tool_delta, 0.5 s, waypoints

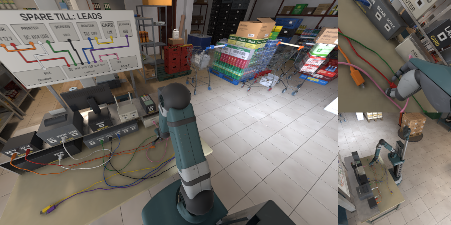R -75 750 529, 9 99 5, -48 0 88, 14, tips 15 26 124, 15 67 125, 6 43 74. Base. Head -28 42. Camera 766, 0 67 74, 100 0 0

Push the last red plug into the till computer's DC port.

R483502502501498501501t499500500i500500500m500500500
